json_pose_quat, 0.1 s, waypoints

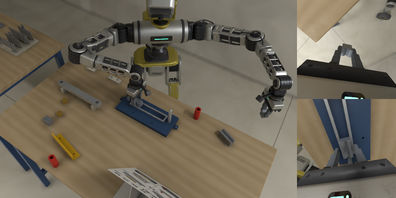R 355 -148 53, -1 -1 -100, 79 -61 0, 44. L 517 477 113, 0 0 -100, -100 -1 0, 30. Base. Camera 1230 -164 1119, -64 6 -77, 7 100 1
{"right": {"position": [0.355, -0.148, 0.053], "rotation": [0.001, 0.897, 0.442, -0.006], "gripper": 0.044}, "left": {"position": [0.517, 0.477, 0.113], "rotation": [0.000, -0.711, 0.703, 0.001], "gripper": 0.030}, "base": [0.000, 0.000, 0.000]}

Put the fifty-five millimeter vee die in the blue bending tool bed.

{"right": {"position": [0.355, -0.148, 0.083], "rotation": [0.002, 0.896, 0.444, -0.001]}, "left": {"position": [0.503, 0.428, 0.123], "rotation": [0.000, -0.708, 0.706, 0.001], "gripper": 0.020}}
